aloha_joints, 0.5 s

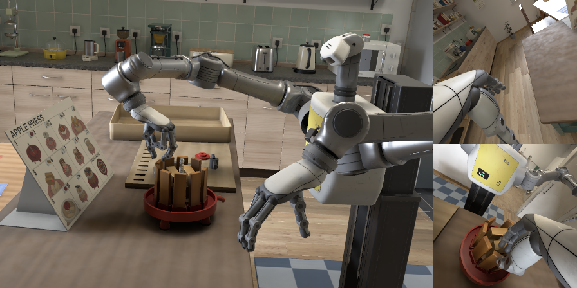R joints 106 21 -76 59 144 -101 -94, 585 78 180, -3 0 -100, -94 33 3, 17, tips 16 34 134, 26 67 135, 7 67 135, -11 43 70. L joints 75 146 -74 138 94 -51 38, 343 576 211, 0 0 -100, -94 -34 0, 104, tips 9 10 133, 25 -112 135, 6 -113 135, -11 -113 131. Torso joints 575. Camera 507 1340 625, -6 -95 -31, -100 4 6
[1.307, 2.542, -1.288, 2.414, 1.647, -0.894, 0.664, 1.00, 0.009, 0.010, 0.133, 0.025, -0.112, 0.135, 0.006, -0.113, 0.135, -0.011, -0.113, 0.131, 1.849, 0.364, -1.323, 1.028, 2.510, -1.771, -1.638, 0.16, 0.016, 0.034, 0.134, 0.026, 0.067, 0.135, 0.007, 0.067, 0.135, -0.011, 0.043, 0.070, 0.575]

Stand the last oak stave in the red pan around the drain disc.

[1.306, 2.541, -1.289, 2.415, 1.645, -0.893, 0.666, 1.00, 0.009, 0.010, 0.133, 0.025, -0.112, 0.135, 0.007, -0.113, 0.135, -0.011, -0.113, 0.131, 1.854, 0.602, -1.359, 1.198, 2.574, -1.701, -1.529, 0.17, 0.016, 0.034, 0.134, 0.026, 0.067, 0.135, 0.007, 0.066, 0.135, -0.011, 0.043, 0.071, 0.575]
